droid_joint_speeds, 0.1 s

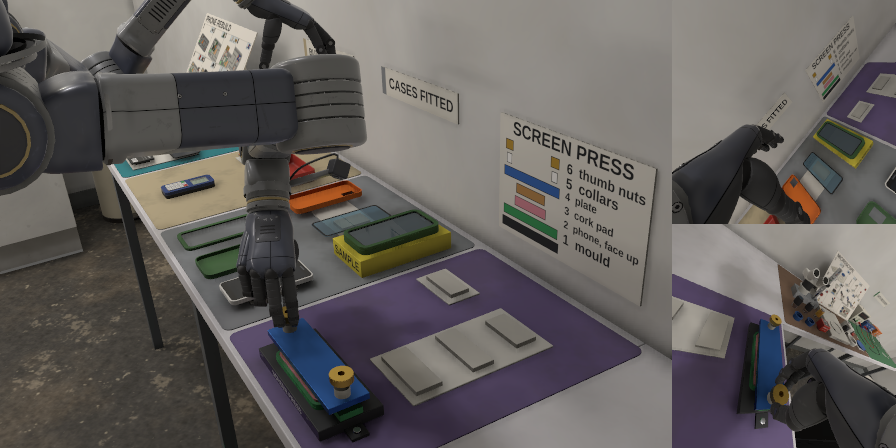R joints 2 81 -113 79 95 -101 -165, 373 -74 73, 0 0 -100, -44 -90 0, 23, tips 15 28 125, 24 66 126, 6 65 126, -10 40 66, -21 39 59. L joints 45 67 -45 92 56 -95 6, 555 251 312, 0 -1 -100, -95 31 0, 96, tips 15 12 123, 21 -106 124, 4 -106 125, -13 -107 122, -28 -104 102. Torso joints 664. Base. Camera 108 -877 610, 36 82 -44, 89 -44 -9

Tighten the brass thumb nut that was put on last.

[0.28, -0.20, 0.32, -0.36, 0.42, -0.02, 0.91, 0.93, 0.000, 0.041, -0.011, -0.003, -0.018, -0.012, 0.000, -0.012, -0.010, 0.008, -0.001, -0.026, 0.010, 0.000, -0.020, 0.00, 0.00, 0.00, 0.00, 0.00, 0.00, 0.01, 0.00, 0.000, 0.000, 0.000, 0.000, 0.000, 0.000, 0.000, 0.000, 0.000, 0.000, 0.000, 0.000, 0.000, 0.000, 0.000, 0.001, 0.000, 0.000, 0.00]
